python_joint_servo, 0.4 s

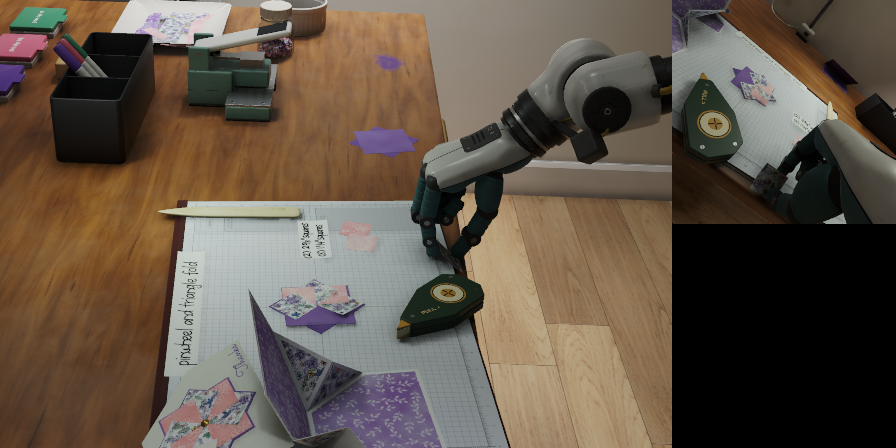R joints -18 34 91 39 -29 -8, 364 -415 768, 13 1 -99, 99 9 13, 4, tips 15 32 124, 16 58 126, 6 44 74, -10 40 66, -21 39 60. Torso joints 445. Camera 481 544 1337, 0 -87 -50, -100 -2 3
arm.servo_j([-0.310, 0.586, 1.596, 0.682, -0.508, -0.145])
arm.gripper.move(0.004)
arm.move_thumb(0.015, 0.032, 0.124)
arm.move_index(0.016, 0.058, 0.126)
arm.move_middle(0.006, 0.044, 0.074)
arm.move_ring(-0.010, 0.040, 0.066)
arm.move_little(-0.021, 0.039, 0.060)
torso.move(0.445)

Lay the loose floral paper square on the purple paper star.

arm.servo_j([-0.333, 0.601, 1.624, 0.668, -0.505, -0.112])
arm.gripper.move(0.000)
arm.move_thumb(0.014, 0.037, 0.124)
arm.move_index(0.017, 0.050, 0.125)
